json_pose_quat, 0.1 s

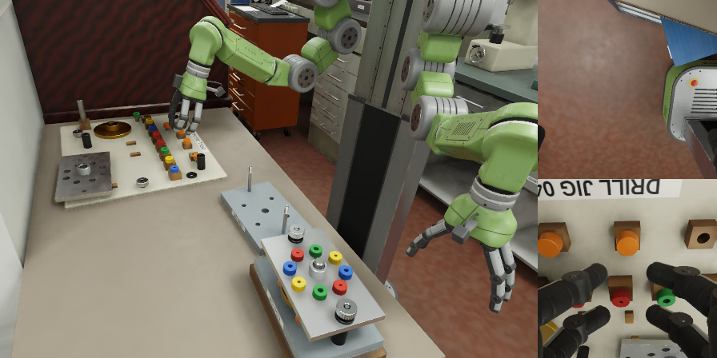R 476 -280 78, 33 -8 -94, 23 97 0, 28, tips 18 -22 147, 18 22 146, -18 22 146, -18 -22 146. L 358 467 73, 0 0 -100, 0 -100 0, 126, tips 18 74 147, 18 -74 147, -18 -74 147, -18 74 147. Base. Camera 914 590 520, -57 -63 -53, -77 64 7
{"right": {"position": [0.476, -0.280, 0.078], "rotation": [0.173, 0.112, 0.978, -0.021], "gripper": 0.028, "thumb": [0.018, -0.022, 0.147], "index": [0.018, 0.022, 0.146], "middle": [-0.018, 0.022, 0.146], "ring": [-0.018, -0.022, 0.146]}, "left": {"position": [0.358, 0.467, 0.073], "rotation": [0.001, 1.000, 0.000, -0.001], "gripper": 0.126, "thumb": [0.018, 0.074, 0.147], "index": [0.018, -0.074, 0.147], "middle": [-0.018, -0.074, 0.147], "ring": [-0.018, 0.074, 0.147]}, "base": [0.000, 0.000, 0.000]}

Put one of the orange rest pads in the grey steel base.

{"right": {"position": [0.475, -0.279, 0.069], "rotation": [0.173, 0.103, 0.979, -0.020]}}
